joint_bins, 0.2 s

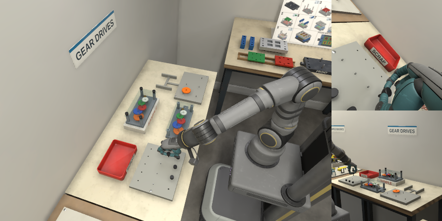R joints 31 0 67 117 -39 37 62, 436 206 74, 4 -1 -100, 100 1 4, 2, tips 15 29 90, 17 50 91, 5 38 52. Torso joints 386. Base. Camera 317 586 791, 21 -62 -75, -95 -31 -1

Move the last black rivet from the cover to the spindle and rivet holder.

89 163 125 116 82 160 173 2 128 131 126 128 125 126 128 128 128 128 128 128 128
